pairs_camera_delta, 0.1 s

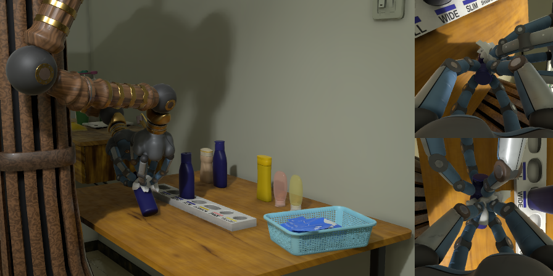R -183 123 1765, -21 82 53, 93 33 -15, 0, tips 0 -9 181, 13 4 181, 2 10 180, -11 -2 180. L -214 121 1811, 38 72 -58, 67 -65 -37, 24, tips 0 20 178, 21 -2 180, -1 -24 178, -23 -1 178. Camera 495, -1 -99 -15

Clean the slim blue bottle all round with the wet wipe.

R: position x=+14 y=+30 z=-19 rotation rx=+7.1 ry=-0.8 rz=+4.6 thumb thumb_x=+0 thumb_y=+31 thumb_z=-22 index index_x=-42 index_y=-3 index_z=-32 middle middle_x=-2 middle_y=-39 middle_z=-30 ring ring_x=+39 ring_y=+3 ring_z=-30 | L: position x=+3 y=+0 z=-4 rotation rx=-0.5 ry=-0.4 rz=+0.0 grip=-15 thumb thumb_x=+0 thumb_y=-23 thumb_z=-14 index index_x=-38 index_y=+2 index_z=-27 middle middle_x=+1 middle_y=+36 middle_z=-23 ring ring_x=+37 ring_y=+2 ring_z=-24
